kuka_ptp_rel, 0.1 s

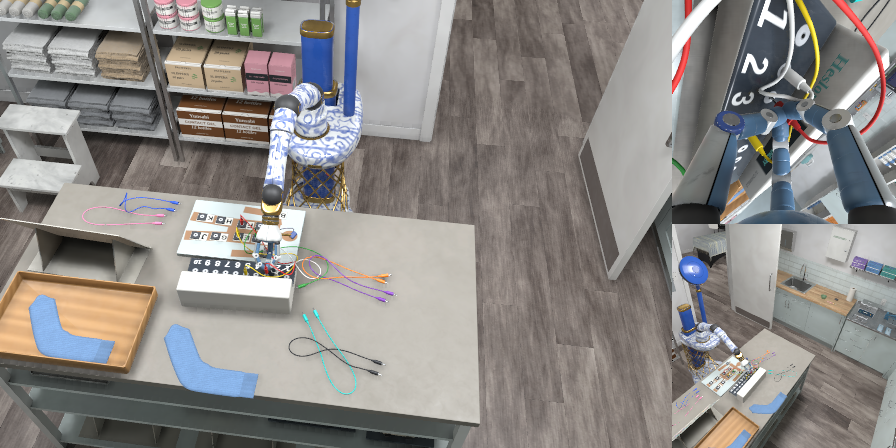R joints 8 54 6 69 -2 12 -4, 820 -48 87, 71 0 -71, 71 -1 71, 0, tips 0 -5 143, 9 1 144, -10 1 144. Torso joints 530. Base. Camera 2036 307 1796, -64 -6 -76, -11 99 1

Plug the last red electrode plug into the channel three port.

PTP_REL {A1 0.11, A2 0.32, A3 0.10, A4 -0.53, A5 -0.02, A6 0.22, A7 -0.11}
GRIP(19.1)
